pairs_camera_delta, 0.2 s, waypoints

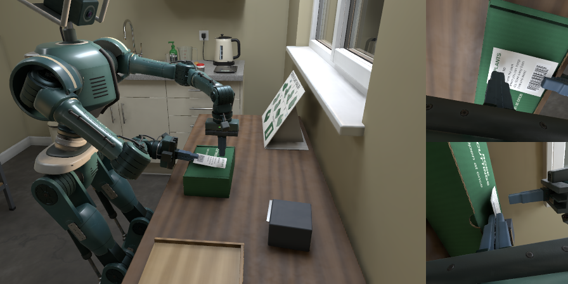R -65 56 1150, 98 19 -6, 15 -89 -42, 0. L 32 36 1127, 1 91 42, -99 -6 14, 0. Base. Camera 618, -2 -91 -41

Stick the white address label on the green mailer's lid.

R: position x=+0 y=+0 z=+0 rotation rx=-0.1 ry=-0.1 rz=+0.1 | L: position x=+3 y=+28 z=+7 rotation rx=+0.3 ry=+0.1 rz=-0.5 grip=+1 | base forward=+0 left=+0 turn_left=+0.0
